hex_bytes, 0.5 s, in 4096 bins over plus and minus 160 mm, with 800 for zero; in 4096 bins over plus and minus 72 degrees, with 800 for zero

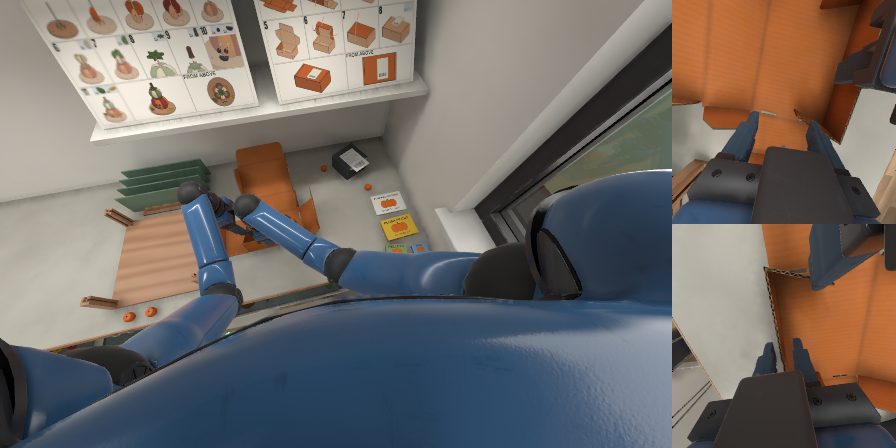R -245 763 323, 1 100 0, -28 1 96, 26. L -352 747 380, 25 96 8, 28 1 -96, 69. Base. Camera 830, 0 89 45, 100 0 0

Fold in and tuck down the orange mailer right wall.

8077FE81E7FF8057F6D9A80080080080080080044E800800800
